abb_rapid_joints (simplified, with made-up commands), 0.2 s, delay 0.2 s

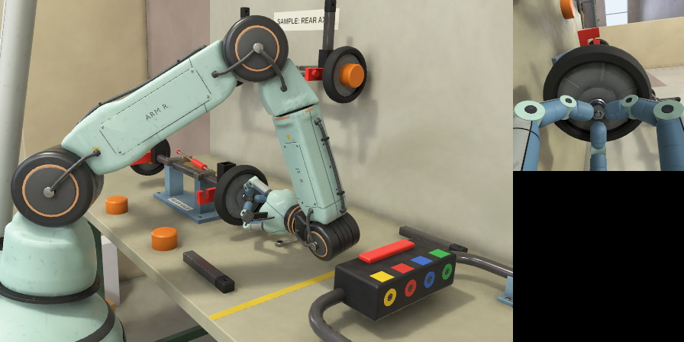R joints 28 40 112 65 103 -129, 360 32 101, -1 100 0, 59 0 80, 15, tips 0 -15 133, 14 8 133, -14 8 133. Torso joints 157. Base. Camera -215 -772 422, 57 78 -25, 81 -59 2
MoveAbsJ [28.0,39.7,111.9,64.6,103.0,-129.4], v10, fine, tool0;
g_MoveTo 15.2;
Set_thumb [0.0,-14.8,132.7];
Set_index [13.9,7.6,132.8];
Set_middle [-14.1,7.9,132.8];
Set_torso [157.0];
Set_base [0.0,0.0,0.0];

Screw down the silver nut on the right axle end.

MoveAbsJ [28.0,39.8,111.9,64.6,103.1,-136.0], v10, fine, tool0;
g_MoveTo 4.1;
Set_thumb [0.0,-13.9,132.7];
Set_index [6.9,3.8,132.8];
Set_middle [-7.0,4.6,132.8];
Set_base [0.0,-0.1,0.0];
